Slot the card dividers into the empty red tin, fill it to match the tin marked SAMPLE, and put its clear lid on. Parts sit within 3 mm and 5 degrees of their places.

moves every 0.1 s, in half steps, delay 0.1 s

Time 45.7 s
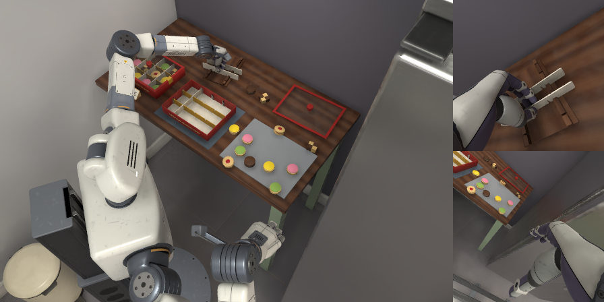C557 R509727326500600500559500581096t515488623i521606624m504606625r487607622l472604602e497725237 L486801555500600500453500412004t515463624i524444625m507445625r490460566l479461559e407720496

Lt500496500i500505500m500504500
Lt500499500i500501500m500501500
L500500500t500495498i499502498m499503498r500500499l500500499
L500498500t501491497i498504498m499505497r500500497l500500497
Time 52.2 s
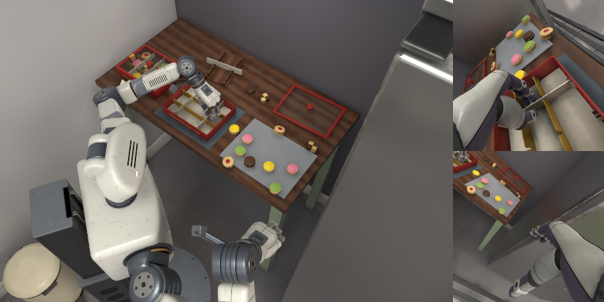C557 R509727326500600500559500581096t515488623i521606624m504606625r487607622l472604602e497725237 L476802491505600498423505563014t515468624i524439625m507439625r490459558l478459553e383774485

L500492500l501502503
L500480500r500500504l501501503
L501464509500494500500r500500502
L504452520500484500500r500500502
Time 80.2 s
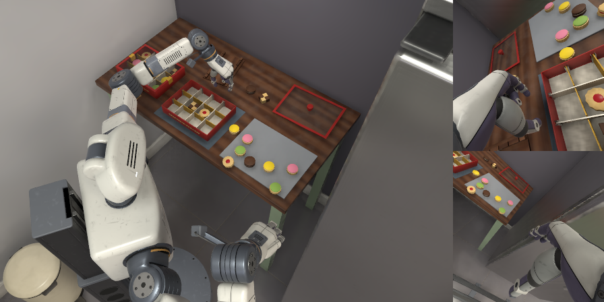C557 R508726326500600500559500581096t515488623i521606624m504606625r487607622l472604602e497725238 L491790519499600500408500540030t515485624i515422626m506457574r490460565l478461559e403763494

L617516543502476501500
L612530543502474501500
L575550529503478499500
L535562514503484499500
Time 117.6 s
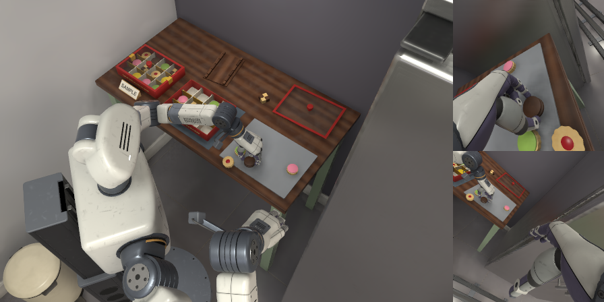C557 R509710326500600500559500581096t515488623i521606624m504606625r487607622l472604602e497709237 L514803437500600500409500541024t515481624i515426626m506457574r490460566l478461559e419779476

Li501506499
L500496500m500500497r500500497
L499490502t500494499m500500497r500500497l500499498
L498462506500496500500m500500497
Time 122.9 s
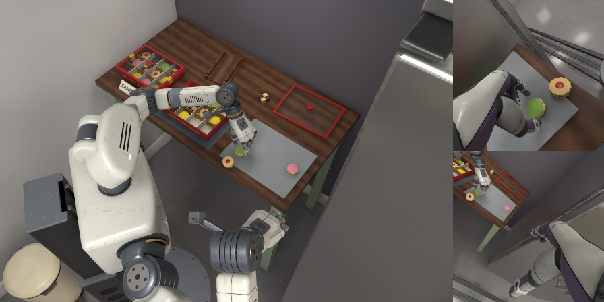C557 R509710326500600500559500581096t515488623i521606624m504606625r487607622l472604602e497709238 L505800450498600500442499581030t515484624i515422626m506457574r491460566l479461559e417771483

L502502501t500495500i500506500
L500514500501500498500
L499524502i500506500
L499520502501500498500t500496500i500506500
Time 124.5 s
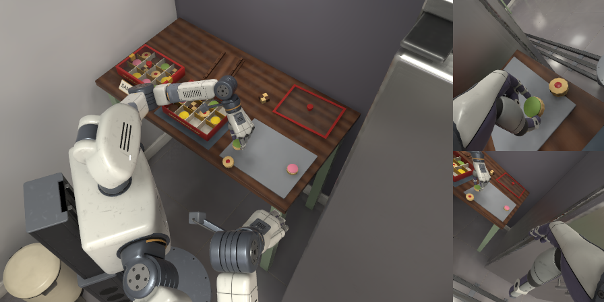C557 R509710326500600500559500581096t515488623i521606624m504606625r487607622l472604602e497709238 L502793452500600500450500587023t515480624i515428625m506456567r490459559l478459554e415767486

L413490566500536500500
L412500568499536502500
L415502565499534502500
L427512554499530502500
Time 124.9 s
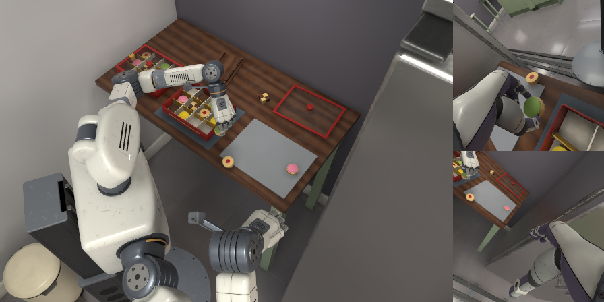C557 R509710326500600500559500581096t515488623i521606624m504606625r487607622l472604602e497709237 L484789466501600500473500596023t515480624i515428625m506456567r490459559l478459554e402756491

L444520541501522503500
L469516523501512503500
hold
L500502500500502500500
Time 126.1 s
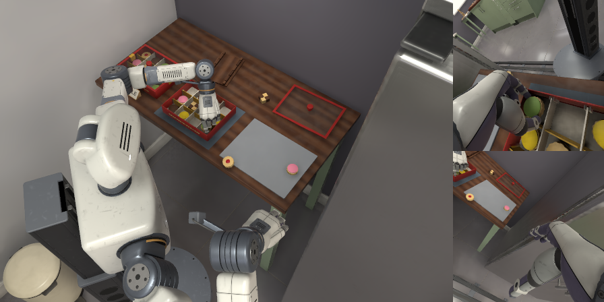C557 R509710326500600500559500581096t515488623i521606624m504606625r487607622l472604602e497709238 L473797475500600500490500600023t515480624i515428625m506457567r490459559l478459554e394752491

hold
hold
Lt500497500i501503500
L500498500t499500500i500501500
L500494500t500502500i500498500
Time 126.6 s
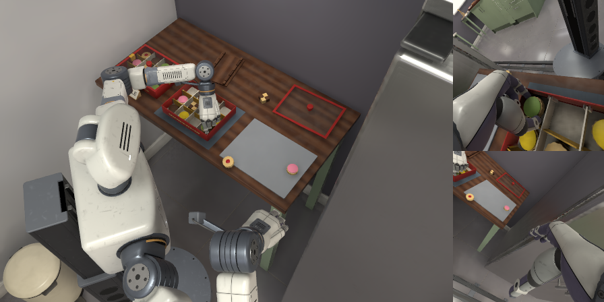C557 R509710326500600500559500581096t515488623i521606624m504606625r487607622l472604602e497709238 L473799475500600500490500600023t515481624i515428625m506457567r490459559l478459554e395753491

L503486499t500504500i499496500
L508462494i500496500
L521444486t500502500i500496500m500500502r500500502l500500501
L549448472m500500503l500501502
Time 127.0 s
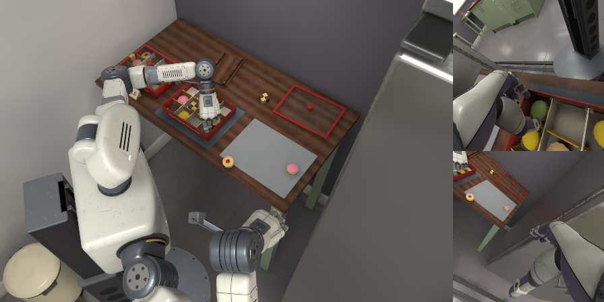C557 R509710326500600500559500581096t515488623i521606624m504606625r487607622l472604602e497709238 L473797475500600500490500599028t515484624i514425625m506457567r490459559l478459554e395752491

L578468456m500500505r500501504l501502503
L593486448m500500505r500501504l501501504
L597496448l501501502
L595498447m500500502r500500502l500500502
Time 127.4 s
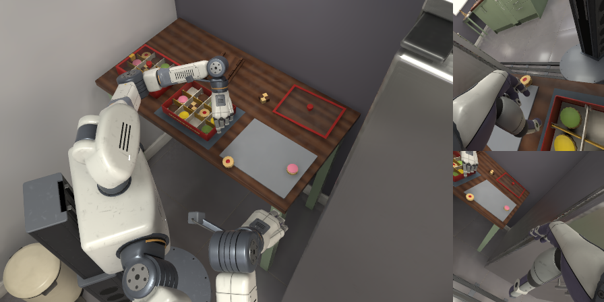C557 R509710326500600500559500581096t515488623i521606624m504606625r487607622l472604602e497709238 L487787466500600500490500599030t515485624i514422625m506457572r491460563l479461557e411759490

L592498446
L592500446m500500501
L593502447
L595500447
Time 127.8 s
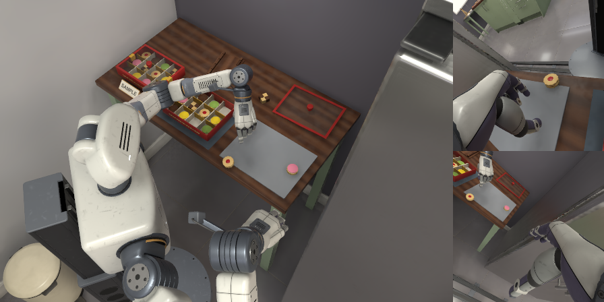C557 R509710326500600500559500581096t515488623i521606624m504606625r487607622l472604602e497709238 L507787455499600500490500600031t515485624i514422625m506457574r491460565l479461559e433765484

L593500447r500500501
L593500447
L593500448
L593500447
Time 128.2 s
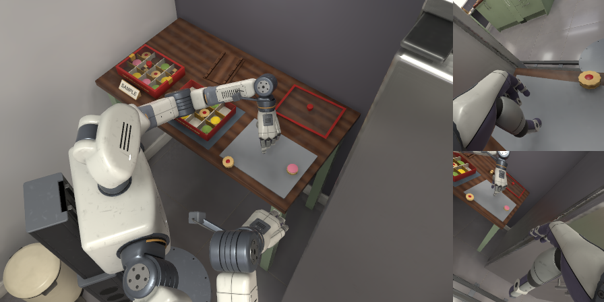C557 R509710326500600500559500581096t515488623i521606624m504606625r487607622l472604602e497709238 L527787443499600500490500600031t515485624i515422625m506457574r491460566l479461559e453765474

L593504447
R500500500 L586520450
L575540459
L547558473
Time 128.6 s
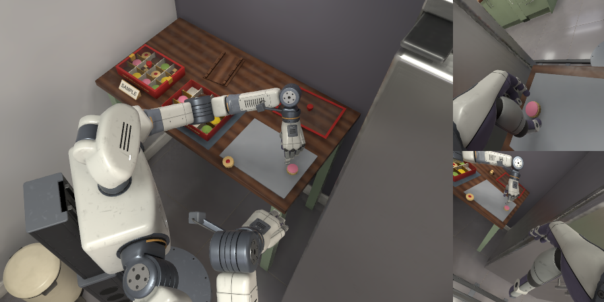C557 R509710326500600500559500581096t515488623i521606624m504606625r487607622l472604602e497709238 L547789432499600500490500600031t515485624i515422625m506457574r491460566l479461559e471761462

L520562490
L502544501
L499516502
hold
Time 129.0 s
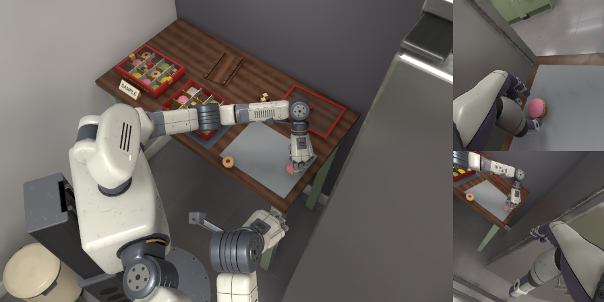C557 R509710326500600500559500581096t515488623i521606624m504606625r487607622l472604602e497709238 L553800428499600500490500600031t515485624i515422625m506457574r491460566l479461559e475762456

L500500500
L500502500t500495500i500505500
L500514500
L500524500t500495500i500505500
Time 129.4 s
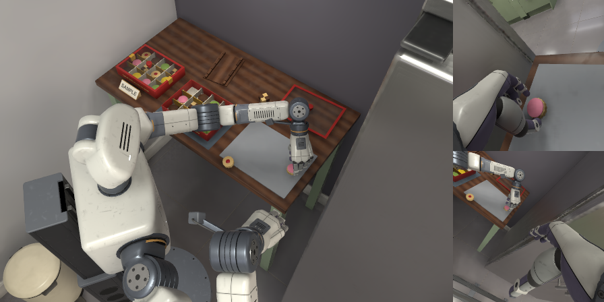C557 R509710326500600500559500581096t515488623i521606624m504606625r487607622l472604602e497709238 L553800428500600500490500600029t515484624i515423625m506457574r491460566l479461559e475762456

L500520500t500496500i500505500
Lt500501500i500501500
L500500500t500496499i501505499m500500499r499500499l500500499
Lt500495499i501506499m500500497r500500497l500500498
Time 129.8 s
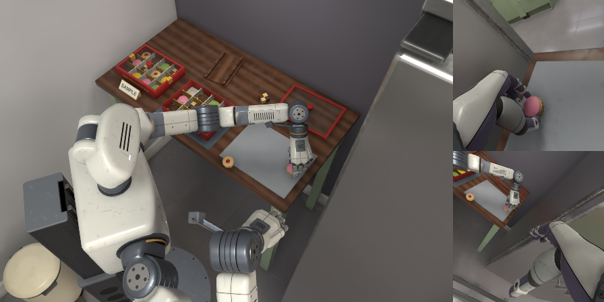C557 R509710326500600500559500581096t515488623i521606624m504606625r487607622l472604602e497709238 L553803428500600500490500600024t515481624i515426626m506457574r491460566l479461559e475763455

Lt501494499i501506499r500500497l501500497
Lm500500497r500500497
L500496500m500500497r500500497l501499498
L499488502m500500497l500499498
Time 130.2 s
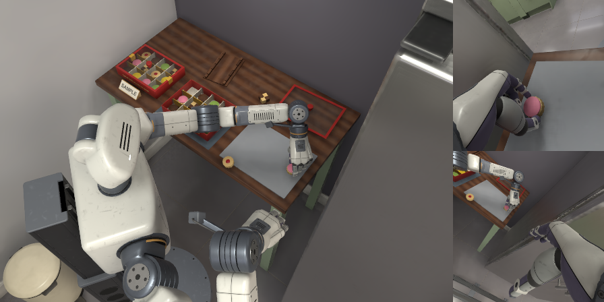C557 R509710326500600500559500581096t515488623i521606624m504606625r487607622l472604602e497709238 L553803428500600500490500600023t515480624i515427625m506457571r490460563l479461556e475763455

L495462503m500500497r500499498
L484438510
L450434530
L414450551m500499499r499499499l500499499
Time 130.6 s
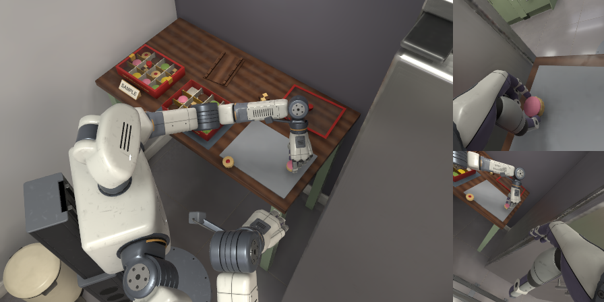C557 R509710326500600500559500581096t515488623i521606624m504606625r487607622l472604602e497709238 L552796429500600500490500599023t515480624i515427625m506457567r490460560l479460555e474762458

L390474567
L379490572
L379500572e385514567
L381502568e383504562
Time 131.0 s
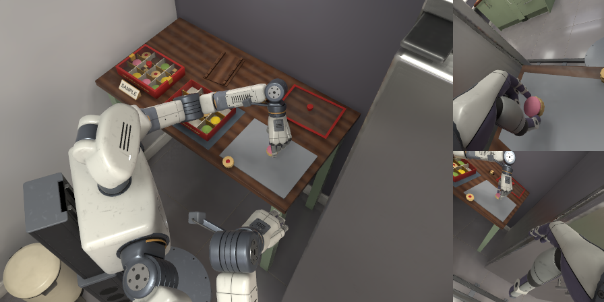C557 R509710326500600500559500581096t515488623i521606624m504606625r487607622l472604602e497709238 L531789442501600500490500599023t515480624i515427625m506456566r490459560l478459554e456766472

L380502570
L382502571
L381502572
L379502572
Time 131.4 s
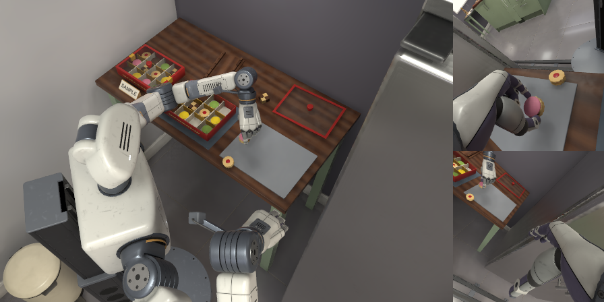C557 R509710326500600500559500581096t515488623i521606624m504606625r487607622l472604602e497709237 L506789457501600500490500599023t515480624i515427625m506456566r490459560l478459554e431765484

L380500570
L383500569
L406500555
L429502542e426424514
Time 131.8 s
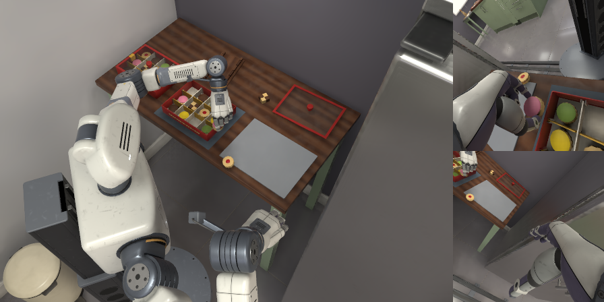C557 R509710326500600500559500581096t515488623i521606624m504606625r487607622l472604602e497709237 L481789472501600500490500599023t515480624i515427625m506456566r490459560l478459554e404755491

L444502534
L444502534e447442501
L448510531e454482491
L448520529
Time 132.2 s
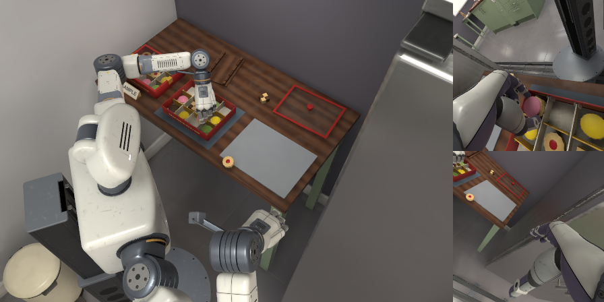C557 R509710326500600500559500581096t515488623i521606624m504606625r487607622l472604602e497709237 L468789480500600500490500599023t515480624i515427625m506456566r490459560l478459554e390741493

L467518518
L487506508
hold
hold
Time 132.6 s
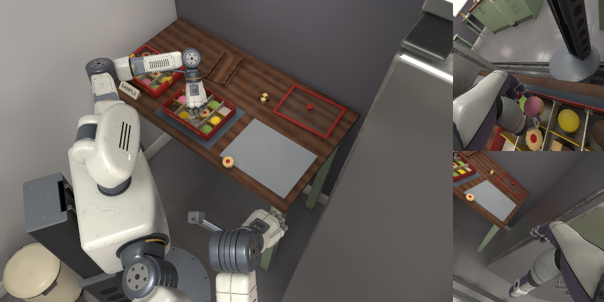C557 R509710326500600500559500581096t515488623i521606624m504606625r487607622l472604602e497709238 L461792484501600500490500600023t515480624i515427625m506456566r490459560l478459554e384743491

L500516500
L499532502
L499538502
L502534501
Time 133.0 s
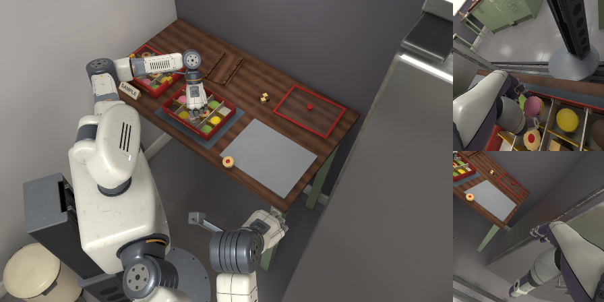C557 R509710326500600500559500581096t515488623i521606624m504606625r487607622l472604602e497709238 L461794484500600500490500600023t515480624i515427625m506456566r490459560l478459554e384744491

L503522499
hold
hold
L498500499
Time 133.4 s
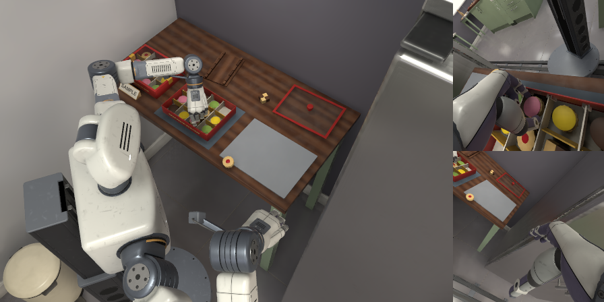C557 R509710326500600500559500581096t515488623i521606624m504606625r487607622l472604602e497709238 L461800484500600500490500599023t515480624i515428625m506456566r490459560l478459554e385745490

hold
hold
Lt500496500i500504500
L500498500t500499500i500501500
L500494500t500501500i500499500
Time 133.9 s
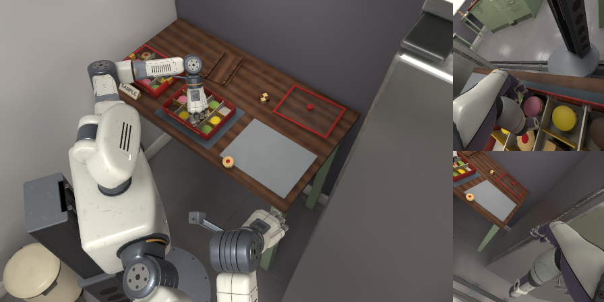C557 R509710326500600500559500581096t515488623i521606624m504606625r487607622l472604602e497709238 L461800484500600500490500599024t515480624i515427625m506456566r490459560l478459554e385745490

L501486498t500503500i500497500
L508468488503500499500t500504500i500496500
L517452474t500503500
L533458450505498497500t500501500m500501504r500500502l500500502e513470513
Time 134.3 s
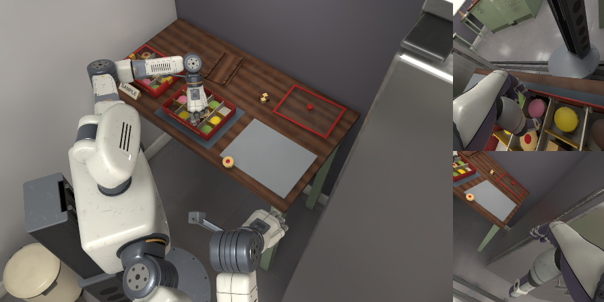C557 R509710326500600500559500581096t515488623i521606624m504606625r487607622l472604602e497709238 L462797484500600500490500599028t515483624i515424626m506456566r490459560l478459554e385744490

L549474428506498496500i500499500m500501505e526466517
L555490417506498496500i500499500m500500506r500500502l501502503e538496513
L557496418506500496500r500500502l501502503e547542503
L559500416506500496500m500500503r500500502l501501503
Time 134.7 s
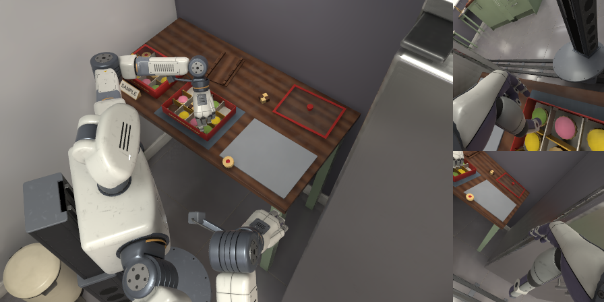C557 R509710326500600500559500581096t515488623i521606624m504606625r487607622l472604602e497709237 L470790470502600505489495599030t515484624i515422625m506457571r490459562l478460556e390740493

L560500414508500496500r500500502l500500502
L559500412508498496500r500500502l500500502
L559502412506498494500
L555514417506500494500r500501501
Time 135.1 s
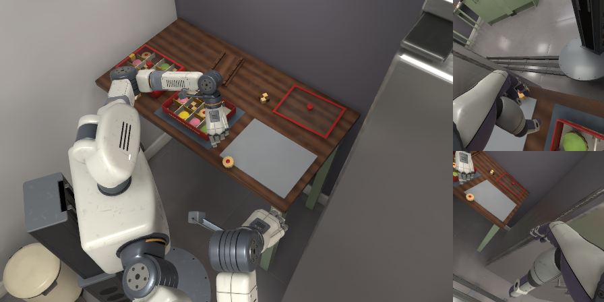C557 R509710326500600500559500581096t515488623i521606624m504606625r487607622l472604602e497709238 L483790452505599510488490599030t515484624i515422625m506457574r490459564l478461559e405756491

L550528424506500496500r500501501
L533544450506498496500
L516556476
L502540494503500499500
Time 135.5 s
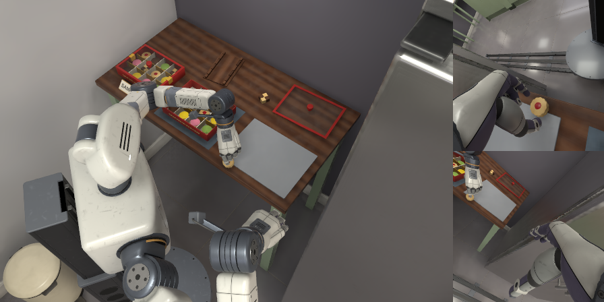C557 R509710326500600500559500581096t515488623i521606624m504606625r487607622l472604602e497709238 L493796437508599515487486598030t515484624i515422625m506457574r490460566l478461560e418767485

L498516499
hold
hold
L501514503503500491500t500495500i500505500
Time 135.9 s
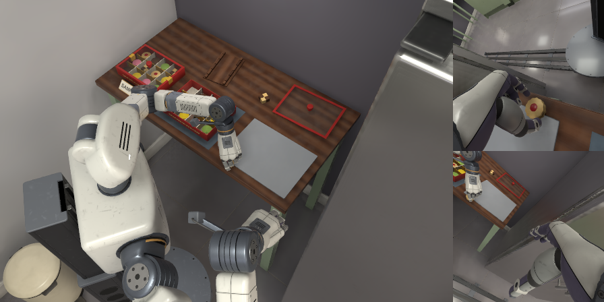C557 R509710326500600500559500581096t515488623i521606624m504606625r487607622l472604602e497709237 L493801436508598516487485598030t515484624i515422625m506457574r490460566l478461560e418769484

L499526504506500483500
L497520501502500486500t500495500i500505500
Lt500496500i500506500
Lt500498500i500504500l500500499
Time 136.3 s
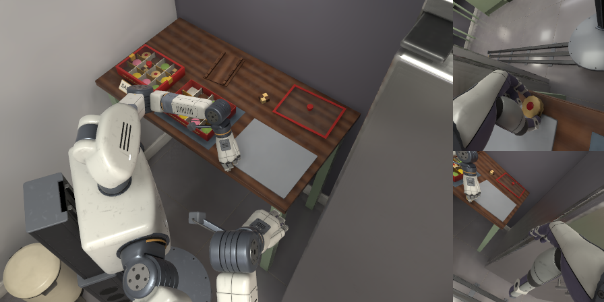C557 R509710326500600500559500581096t515488623i521606624m504606625r487607622l472604602e497709237 L493804437515597518486484598024t515481624i515426626m506457574r490460566l478461560e413769484

Lt500495499i501506499m500500497r500500497l501500497
hold
Lt500492499i501507499m500500497r500500497l501500497
L500498500m500500497r500500497l500500498
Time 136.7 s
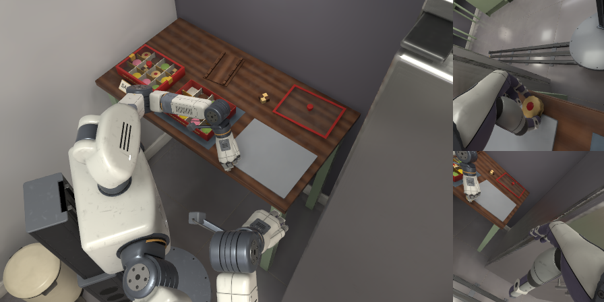C557 R509710326500600500559500581096t515488623i521606624m504606625r487607622l472604602e497709237 L493804437517597518486484598023t515480624i515428626m506457572r490460564l479461557e413769484

L500490500m500500497l500499498
L499462504t501493499m500500497r500499498l500499498
L496436513499500502500
L485432539497500503500
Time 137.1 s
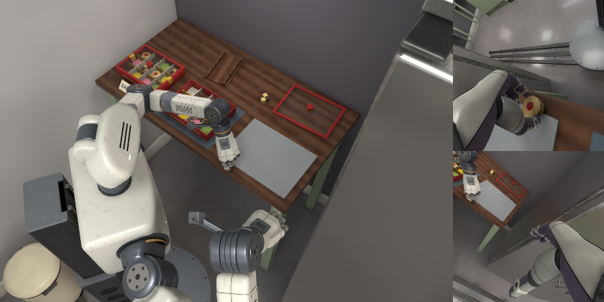C557 R509710326500600500559500581096t515488623i521606624m504606625r487607622l472604602e497709237 L493801437516597518486484598023t515480624i515427626m506457568r490460561l479460555e413768485

L471444568494500504500m500499499r500499499
L462468589494500506500
L459486598494502506500e436442521
L459498600494502506500e441444514
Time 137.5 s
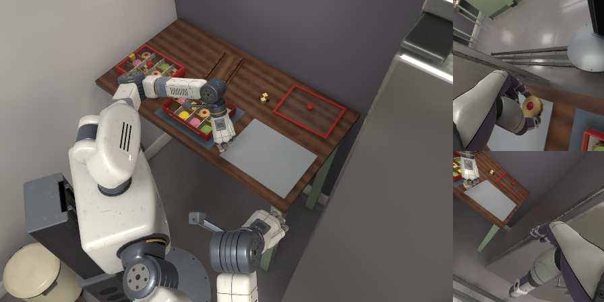C557 R509710326500600500559500581096t515488623i521606624m504606625r487607622l472604602e497709237 L488790450514598515486487598023t515480624i515427626m506456567r490459560l479460554e407757491

L460500601496500505500e446442512
L460500603496500505500
L459500600494500506500
L459500600494500506500
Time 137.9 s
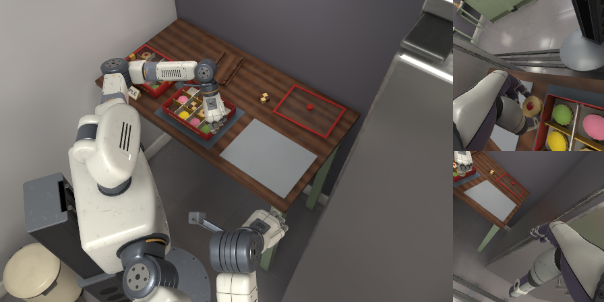C557 R509710326500600500559500581096t515488623i521606624m504606625r487607622l472604602e497709237 L481789468511599511487490599023t515480624i515427626m506456566r490459559l479460554e395745493

L459500600496502505500
L459500600496502505500
L459500600496500507500
L459500600496500507500
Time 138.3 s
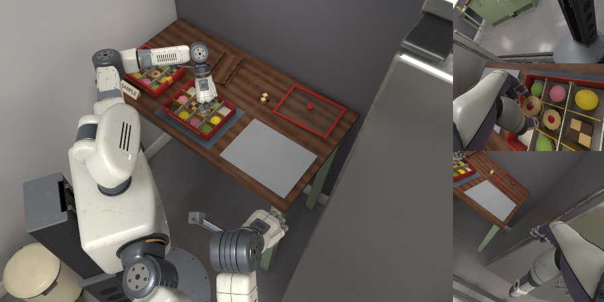C557 R509710326500600500559500581096t515488623i521606624m504606625r487607622l472604602e497709237 L471789492507600506489495599023t515480624i515427626m506456566r490459559l479460554e391736494

L459500600496502505500
L458502602496502505500
L462506597496500507500
L470514579497500508500e544516506
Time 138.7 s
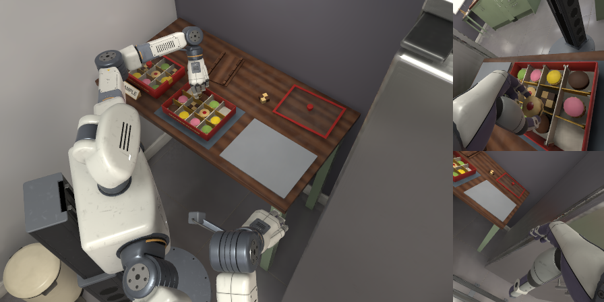C557 R509710326500600500559500581096t515488623i521606624m504606625r487607622l472604602e497709237 L462789513504600502489498599023t515480624i515427626m506456566r490459559l479460554e394739495

L479520558498502506500e537506504
L487514534e524502504
Le507504498
hold
